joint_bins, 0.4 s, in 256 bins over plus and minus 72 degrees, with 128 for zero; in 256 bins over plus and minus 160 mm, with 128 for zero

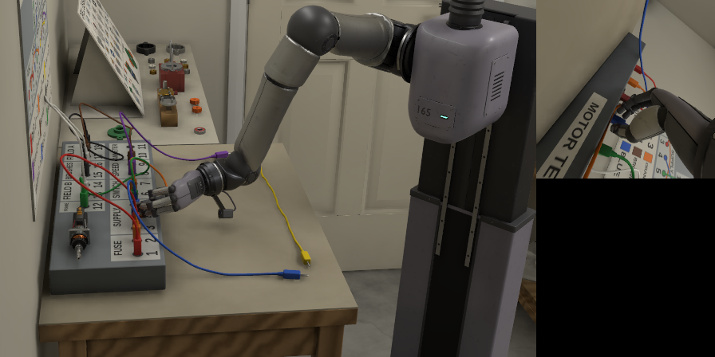R joints 112 -4 -17 104 13 69 -57, 588 -320 951, 55 -78 -29, 84 53 16, 18, tips 13 24 104, 20 54 105, 5 56 106, -9 35 54. Torso joints 816. Base. Camera 1588 753 1700, -71 -56 -42, -64 77 5

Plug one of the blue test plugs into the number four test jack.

137 125 122 136 121 121 121 64 126 130 128 128 127 127 129 128 128 128 127 130 128 128 128 128
